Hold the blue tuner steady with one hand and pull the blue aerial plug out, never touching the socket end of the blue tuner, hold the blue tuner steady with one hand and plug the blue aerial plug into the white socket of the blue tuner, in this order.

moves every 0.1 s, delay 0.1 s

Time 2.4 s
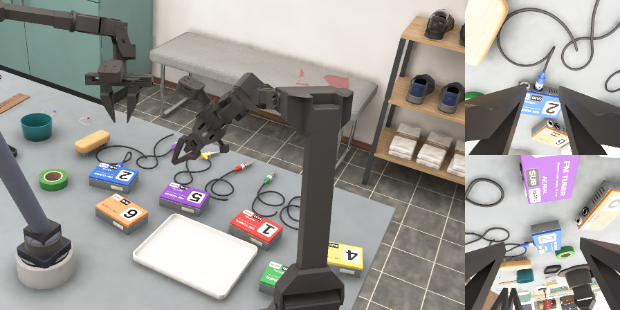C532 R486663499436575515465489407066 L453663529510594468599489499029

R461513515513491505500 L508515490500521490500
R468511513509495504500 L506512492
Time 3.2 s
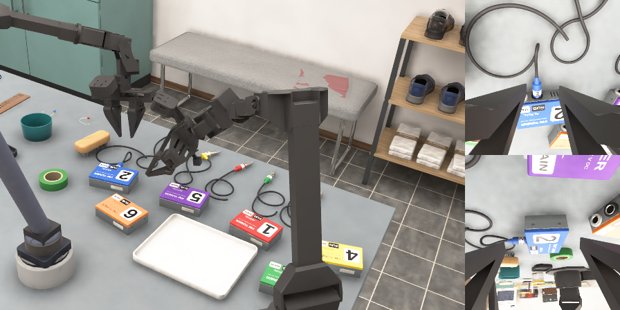C532 R473672503431571516475498403066 L456670526511593466595480477029

R487493504502502502500 L499492491500499494500
R479495504503503503500 L496493485500498492500
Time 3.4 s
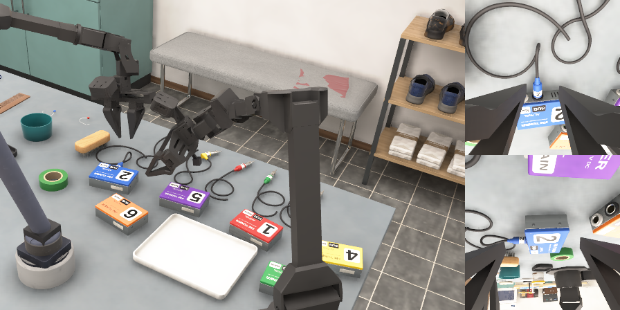C532 R473672503431571517474498403066 L455672526511593465595480478029

R472497505503504503500 L495494480500497490500
R469500505503504503500 L495498478500497490500
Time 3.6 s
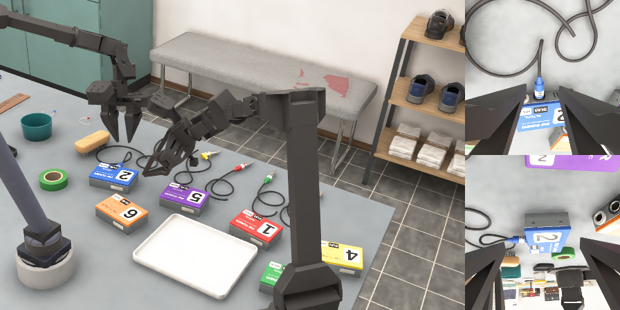C532 R470672503431570518473498404066 L454673524514593465595478479029

R470502506503503503500 L497503480500497491500
R474501507 L499507484499498494500
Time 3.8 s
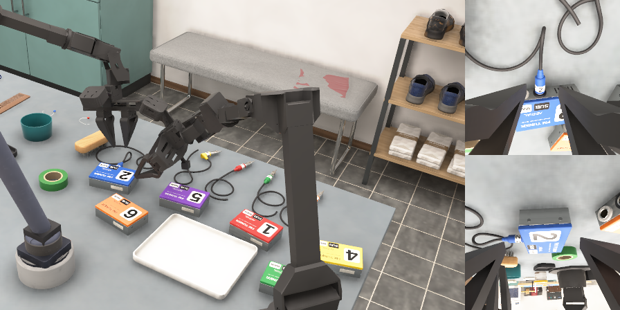C532 R465675503431569520471499404066 L453676520518592465595474481029

R480500507 L501510488499499497500
R486496507 L502508492
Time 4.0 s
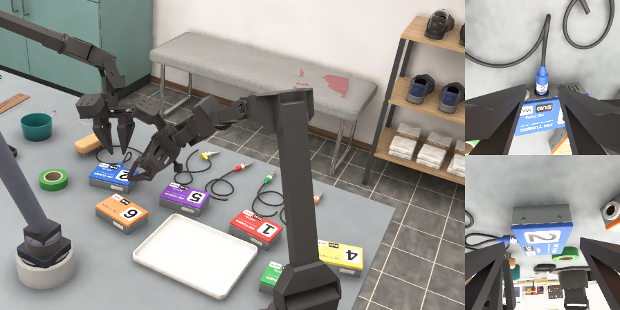C532 R463676503431569521470498405066 L452678518520591464595473482029

L502505495500500499500
hold
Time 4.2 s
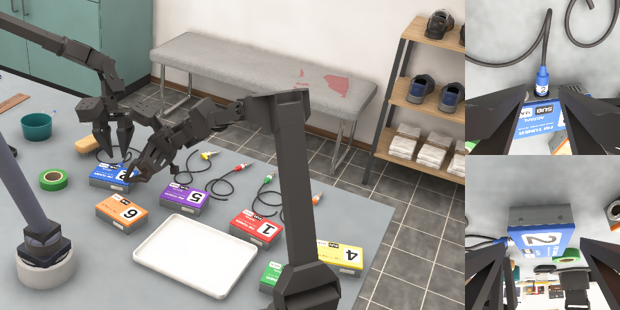C532 R461678504431569521470498405066 L452680518520591464595472483029

hold
R494490505 L502496498
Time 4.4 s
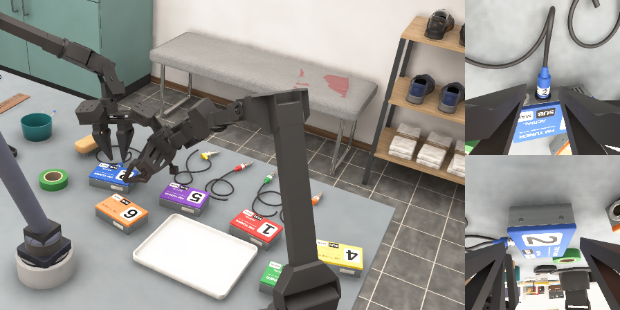C532 R461678504431569521470498405066 L452681517520591464595473483029

R493491505 L505495500501500499500
R491493505 L508495502501499499500
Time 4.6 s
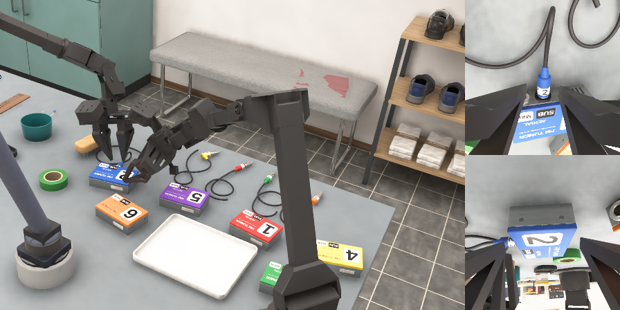C532 R461678504431569521469498405066 L452681517520591464595473483029

R487497506 L507499500501499500500
R483501506 L506502498
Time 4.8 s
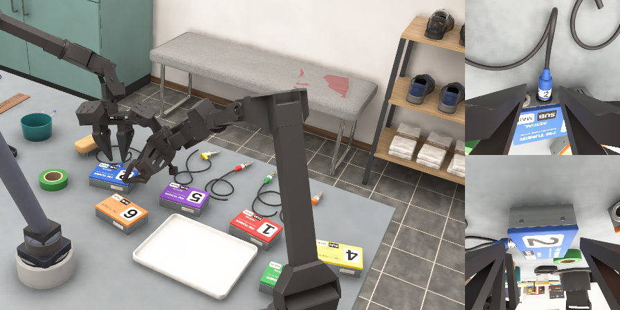C532 R460679504431569521469498405066 L452681518519592465595474484029

R481503507 L505505495
R481502507 L505505495
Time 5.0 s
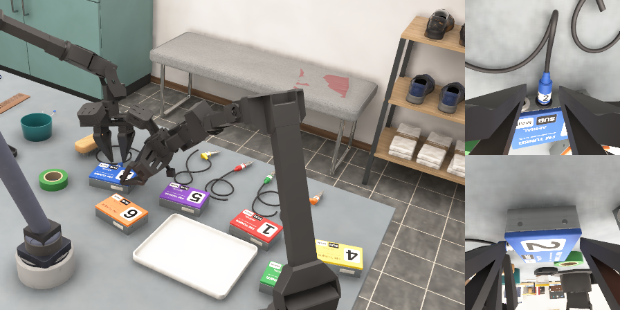C532 R459681504431569521469498405066 L453682518519592465595474484029

R484499507 L503505495
R487496506 L503504495
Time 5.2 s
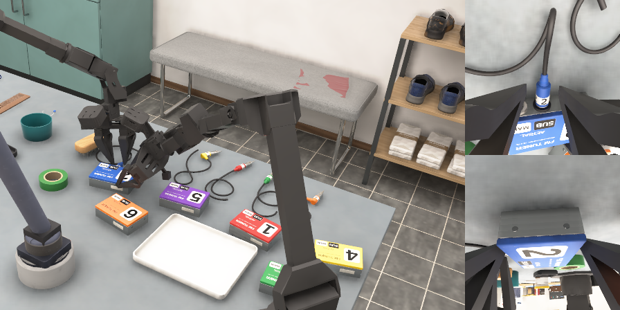C532 R457683505431569521469498405066 L453684517519592465595474484029

L503502496
R493490505503499502460 L503500496500501499471
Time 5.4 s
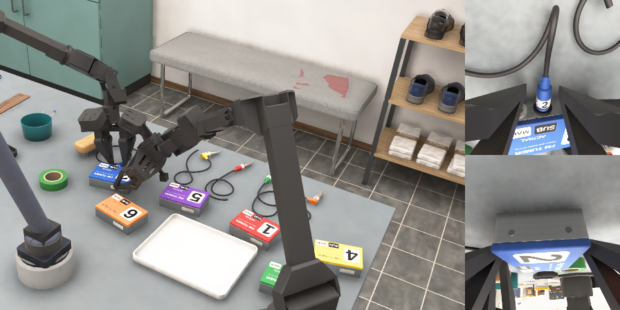C532 R456684505431569521469498405066 L453685517519592465595474484029

R494489504503499502460
R494488504503499502460
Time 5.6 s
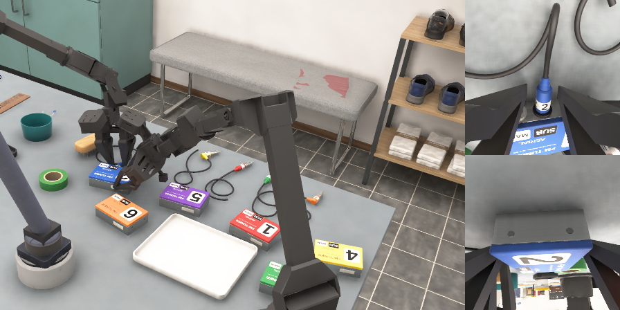C532 R456684505431569521470498405060 L453686516519592465595474484023

R494489504503500501490
R495489505503500501490
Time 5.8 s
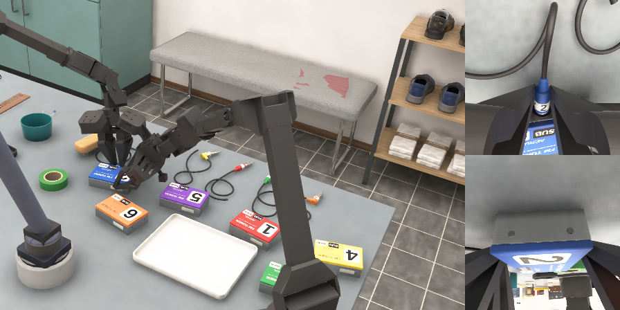C532 R455684505431569521470498405060 L453686516519592465595474484012

R495489505503500501490
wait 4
R495506492499497499500 L502495508501498498500
R495522479496495496500 L503494518502496497500
R492532467494492495500 L504487534503493494500
R488539457492489494500 L506480550505490490500
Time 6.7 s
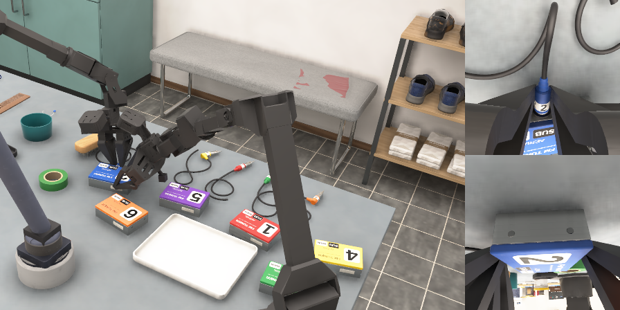C532 R455684505431569521470498405060 L453686516519592465595474484012

R486541453492488493500 L507478560506489488500
R485541451492487493500 L507477567506488487500
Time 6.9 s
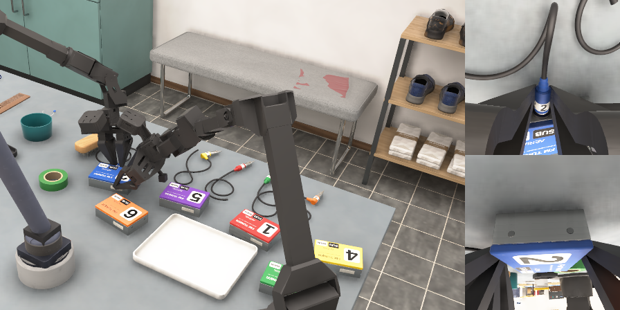C532 R455684505430569521470498405060 L453686516520592465595474484012

L506480570506487488500
L505484571505487488500
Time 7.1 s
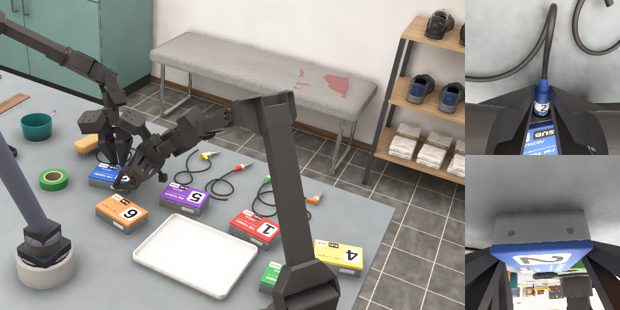C532 R455684505430569521470498405060 L454686517522591465594471483012

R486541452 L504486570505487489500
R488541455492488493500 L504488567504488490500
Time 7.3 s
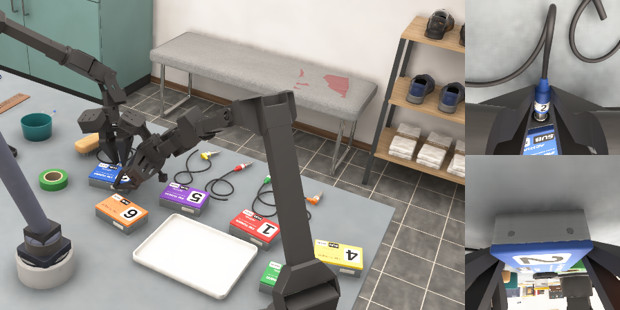C532 R455684505430569521470498405060 L454686519524590465594469484012

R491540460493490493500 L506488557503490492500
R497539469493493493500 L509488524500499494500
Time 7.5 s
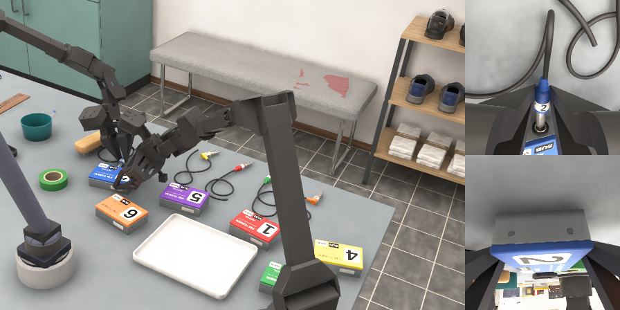C532 R455684505430569520471498404060 L455686528530590468593465488012

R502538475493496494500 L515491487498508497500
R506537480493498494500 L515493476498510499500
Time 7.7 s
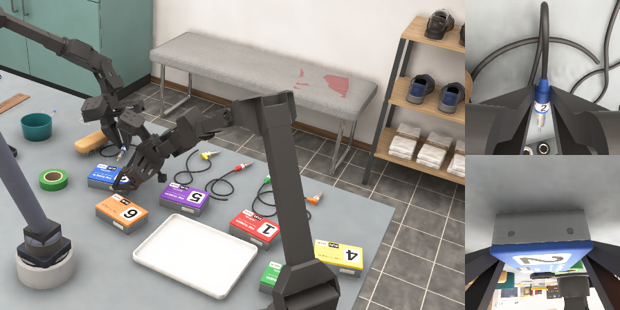C532 R455684504430569520471498404060 L454685535533589469592463492013

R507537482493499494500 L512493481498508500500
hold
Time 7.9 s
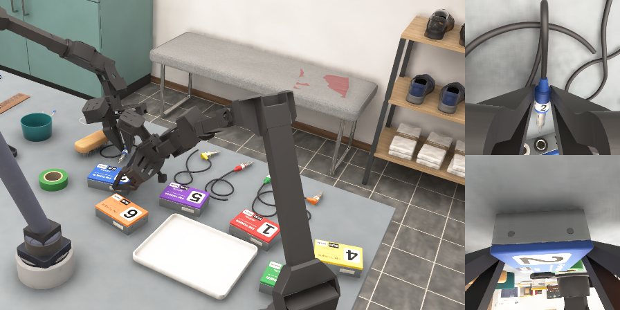C532 R455684504430569520471498404060 L455685532531589466592463488013

hold
L506492501
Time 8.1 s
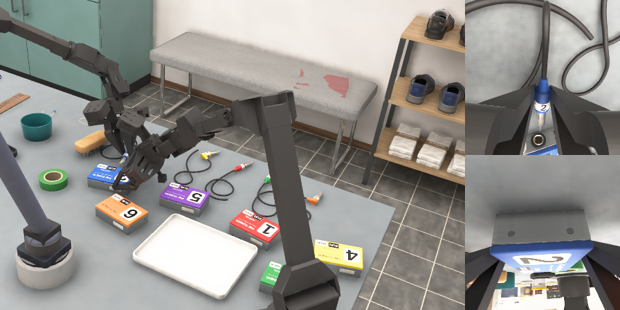C532 R455684504430569520471498404060 L456685529529589464592464486012

L505491501
R509535485494499494500 L502487502501500498500
R510532488494500494500 L498482501501500499500
